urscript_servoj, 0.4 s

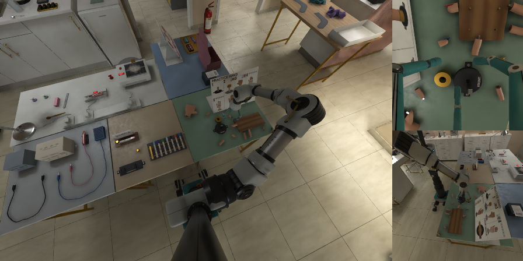R joints -28 130 -4 94 -51 52 30, 491 -460 109, 0 0 -100, -87 49 0, 72, tips 0 -43 200, 36 21 200, -37 21 200. Torso joints 309. Base. Camera 91 -31 1031, 37 -13 -92, -34 -94 0
servoj([-0.4933, 2.2685, -0.0747, 1.6454, -0.8921, 0.9049, 0.5241])
rq_move(151)
set_thumb([0.000, -0.043, 0.200])
set_index([0.036, 0.021, 0.200])
set_middle([-0.037, 0.021, 0.200])
set_torso([0.309])
set_base([0.000, 0.000, 0.0000])

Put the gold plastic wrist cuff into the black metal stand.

servoj([-0.4184, 2.2636, -0.0981, 1.6715, -0.9030, 0.9203, 0.5314])
rq_move(150)
set_index([0.037, 0.021, 0.200])
set_torso([0.282])
set_base([0.000, 0.000, 0.0001])
